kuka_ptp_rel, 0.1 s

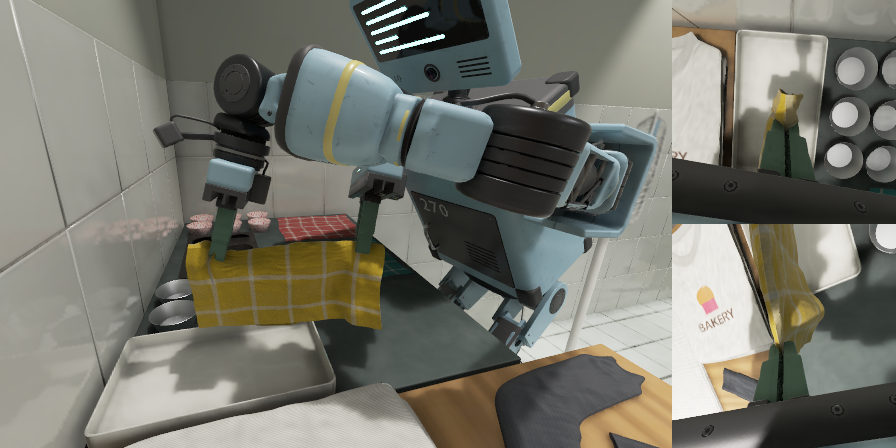R joints 133 -6 -82 87 81 -83 114, 473 172 189, 31 26 -92, -28 -89 -35, 2. L joints 132 19 -84 70 -98 92 -148, 662 110 189, 27 0 -96, -31 -95 -9, 2. Torso joints 320. Base. Camera 709 533 357, -45 -84 -30, -89 46 3

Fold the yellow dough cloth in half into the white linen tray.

R: GRIP(1.0)
L: PTP_REL {A1 -0.01, A2 -0.02, A3 -0.01, A4 -0.06, A5 0.00, A6 -0.01, A7 -0.03}
L: GRIP(0.0)
